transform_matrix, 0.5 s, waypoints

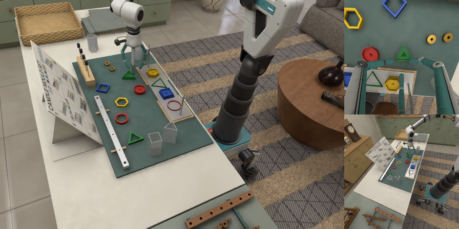R 516 -274 844, -1 1 -100, -41 -91 0, 53, tips 0 -33 199, 28 16 199, -28 16 199. Base. Camera 893 729 1664, -37 -58 -73, -89 44 10
matrix: 0.911 -0.412 -0.006 0.516 -0.412 -0.911 0.006 -0.274 -0.008 -0.003 -1.000 0.844; gripper: 0.053; thumb: 0.000 -0.033 0.199; index: 0.028 0.016 0.199; middle: -0.028 0.016 0.199
base: 0.000 0.000 0.000

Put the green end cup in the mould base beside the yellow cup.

matrix: 0.925 -0.381 0.006 0.542 -0.381 -0.925 0.003 -0.280 0.004 -0.006 -1.000 0.829; gripper: 0.051; thumb: 0.000 -0.032 0.200; index: 0.027 0.016 0.200
